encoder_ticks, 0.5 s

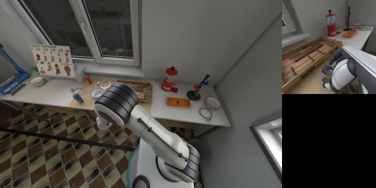R joints -69 42 115 128 -69 47, 452 386 816, 61 26 -75, 41 -91 2, 35, tips 21 28 176, 21 106 178, 9 62 106, -14 57 94, -30 55 85. Torso joints 529. Base. Camera 15 167 1589, 61 7 -79, 11 -99 0
1263,2522,3358,3504,1262,2580,35,21,28,176,21,106,178,9,62,106,-14,57,94,-30,55,85,529,0,0,2048

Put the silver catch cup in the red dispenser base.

1263,2522,3359,3504,1263,2581,25,21,34,176,21,98,178,9,62,106,-14,57,94,-30,55,85,529,0,0,2048
